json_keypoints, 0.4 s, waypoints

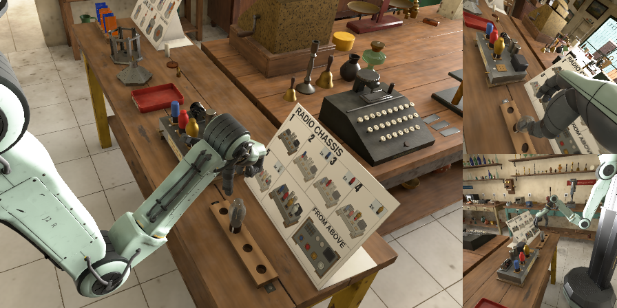R 527 -154 997, 0 1 -100, 100 1 0, 60, tips 20 16 148, 31 96 150, 8 96 149, -13 48 79. Base. Camera -118 -428 1683, 69 32 -65, 47 -88 7
{"arm": {"points": [527.0, -154.9, 1116.8, 487.3, -154.1, 996.7, 567.7, -153.4, 997.0], "thumb": [19.6, 16.3, 148.1], "index": [30.6, 95.8, 149.7], "middle": [8.3, 96.0, 149.5], "ring": [-13.3, 48.3, 79.3]}, "base": [0.0, 0.0, 0.000]}

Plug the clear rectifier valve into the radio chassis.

{"arm": {"points": [517.2, -167.7, 1084.2, 476.4, -167.3, 964.5, 556.5, -168.6, 963.9], "thumb": [19.7, 16.3, 148.1], "index": [30.6, 96.0, 149.7], "middle": [8.4, 96.0, 149.4], "ring": [-13.4, 48.2, 79.1]}}
